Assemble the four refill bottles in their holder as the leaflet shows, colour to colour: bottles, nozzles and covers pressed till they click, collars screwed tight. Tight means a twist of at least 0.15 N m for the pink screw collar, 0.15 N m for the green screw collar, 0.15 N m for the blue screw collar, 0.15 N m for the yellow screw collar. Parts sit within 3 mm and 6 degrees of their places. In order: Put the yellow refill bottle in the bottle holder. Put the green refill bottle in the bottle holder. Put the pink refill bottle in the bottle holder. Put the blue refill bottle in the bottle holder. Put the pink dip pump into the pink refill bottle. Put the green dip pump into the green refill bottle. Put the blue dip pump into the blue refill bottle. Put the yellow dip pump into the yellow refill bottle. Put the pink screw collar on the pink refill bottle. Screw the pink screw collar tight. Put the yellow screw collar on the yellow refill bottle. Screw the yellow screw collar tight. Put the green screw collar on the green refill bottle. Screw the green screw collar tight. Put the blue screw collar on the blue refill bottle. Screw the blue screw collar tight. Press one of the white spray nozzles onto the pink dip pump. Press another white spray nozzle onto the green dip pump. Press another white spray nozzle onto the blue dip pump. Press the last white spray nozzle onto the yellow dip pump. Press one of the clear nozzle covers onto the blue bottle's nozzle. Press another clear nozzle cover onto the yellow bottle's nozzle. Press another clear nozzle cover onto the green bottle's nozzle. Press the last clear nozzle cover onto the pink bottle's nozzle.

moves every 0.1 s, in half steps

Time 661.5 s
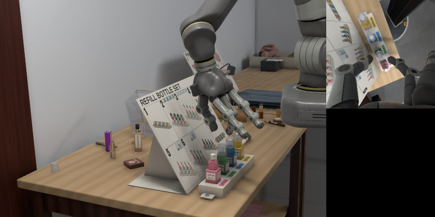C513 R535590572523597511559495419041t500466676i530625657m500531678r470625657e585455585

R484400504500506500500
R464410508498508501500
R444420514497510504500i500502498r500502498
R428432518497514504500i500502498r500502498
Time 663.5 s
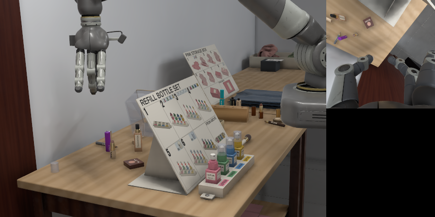C513 R440565595498600495502495400041t500466676i530623659m500531678r470622659e541483588

R412544526500522513500e446566513
R414552525500522513500e448570514
R419560523500522513500e453572514
R424568520500522513500
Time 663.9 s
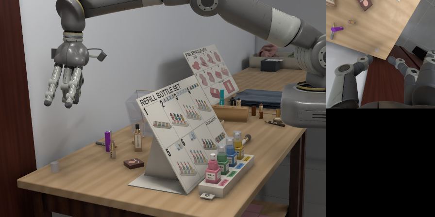C513 R422577600489599497486495401041t500466676i530623659m500531678r470622659e529500591

R431574519501522515500
R440582519502522512500
R450588513502520512500
R462596509504516512500
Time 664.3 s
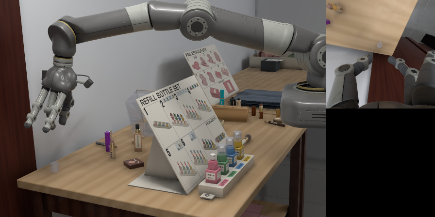C513 R409596604482598501470495405041t500466676i530623659m500531678r470622659e521518594

R473598505503514510500
R484594504502512508500
R494586501
R500568500499502503500
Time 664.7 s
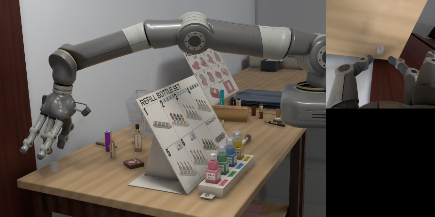C513 R407615604478598504464495407041t500466676i530623659m500531678r470622659e518527593

R500550500
R498526501
R500508500501500502500
hold
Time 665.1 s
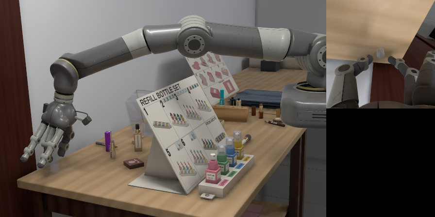C513 R407620605477597504464495407041t500466676i530623659m500531678r470622659e518530593

hold
R500504500
R500510500
R498516501
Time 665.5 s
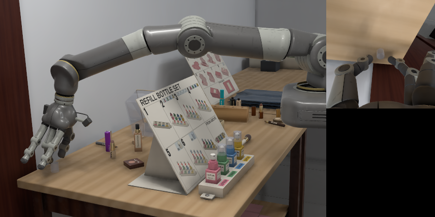C513 R407622605477597504464495407041t500466676i530623659m500531678r470622659e518530593

R496520500
R494524501
R494524501
R496520502
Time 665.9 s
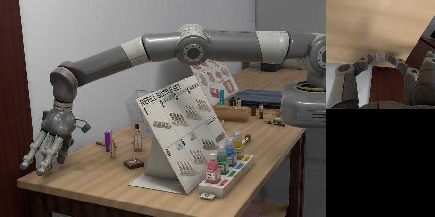C513 R405627605477597504464495407041t500466676i530623659m500531678r470622659e517536594

R496512502
R498506501
hold
hold
Rt500504500i500502498m500496500r500502498
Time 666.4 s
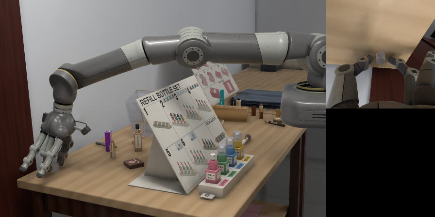C513 R405628605477597504464495407041t500467676i530623659m500531678r470622659e517538595

Rt500505500
Rt500505500m500496500
Rt500505500m500496500
Rt500505500m500496500
